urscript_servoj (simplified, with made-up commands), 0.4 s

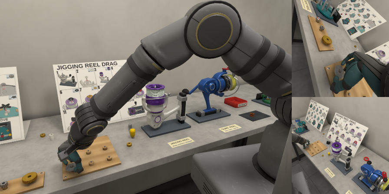R joints -77 48 -9 87 -44 18 72, 287 513 14, 0 0 -100, 77 64 0, 24, tips 13 14 91, 14 65 92, 5 36 62. Torso joints 528. Base. Camera -198 400 390, 92 -22 -33, -23 -97 -1
servoj([-1.3523, 0.8460, -0.1658, 1.5209, -0.7686, 0.3066, 1.2633])
rq_move(178)
set_thumb([0.013, 0.014, 0.091])
set_index([0.014, 0.065, 0.092])
set_middle([0.005, 0.036, 0.062])
set_torso([0.528])
set_base([0.000, 0.000, 0.0000])

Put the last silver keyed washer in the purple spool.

rq_move(206)
set_thumb([0.013, 0.019, 0.091])
set_index([0.015, 0.057, 0.092])
